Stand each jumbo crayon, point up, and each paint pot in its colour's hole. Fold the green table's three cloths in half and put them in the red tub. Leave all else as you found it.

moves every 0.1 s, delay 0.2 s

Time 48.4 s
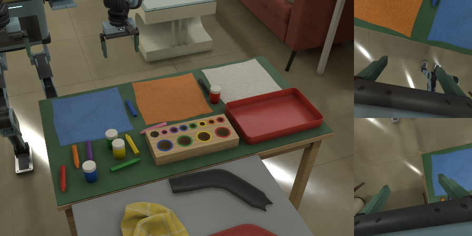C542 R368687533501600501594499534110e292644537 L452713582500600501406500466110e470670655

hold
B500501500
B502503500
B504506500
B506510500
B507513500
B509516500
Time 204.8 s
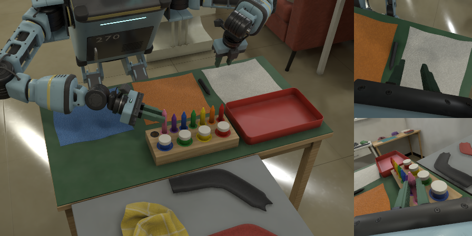C542 R494714492595527487486500401015e366691511 L547716570488594533594500533037e588675619

R500505500
R500506500
R500506500
R500506500
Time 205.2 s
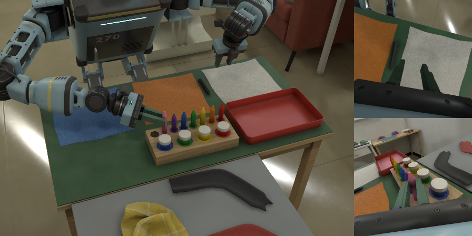C542 R494716492595527487486500401015e366693511 L547716570488594533594500533037e588675619

R500505500
R500505500
R500505500
R500506500
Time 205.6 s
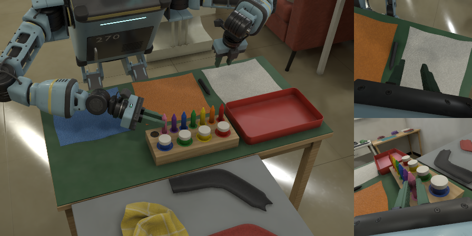C542 R494719492595527487486500401015e366695511 L547716570488594533594500533037e588675619

R500506500
R500505500
R500500500
hold
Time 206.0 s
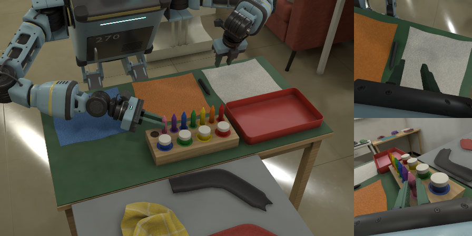C542 R494720492595527487486499401015e366696512 L547716570488594533594500533037e588675619

hold
hold
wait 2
R500500500500500500513
hold
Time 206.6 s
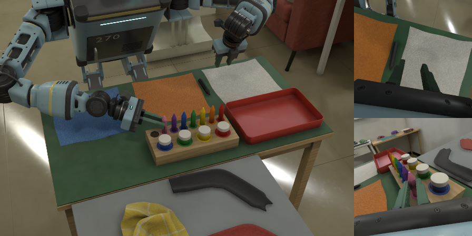C542 R494720492595527487486500401015e366696512 L547716570488594533594500533037e588675619

hold
hold
hold
hold
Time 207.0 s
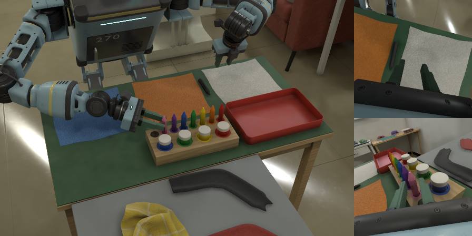C542 R494721492595527487486499401028e366696512 L547716570488594533594500533037e588675619

hold
hold
R490494502
R478487503
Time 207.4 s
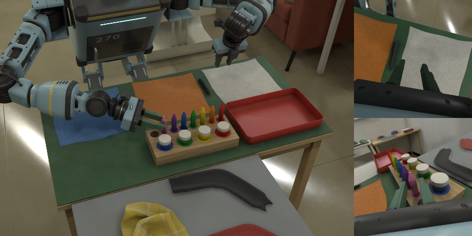C542 R494721492595527487486500401028e366696512 L547716570488594533594500533037e588675619

R470478503501501501500
R469474504502502502503
R473480505503505507500e476481507
R479491505505508511500
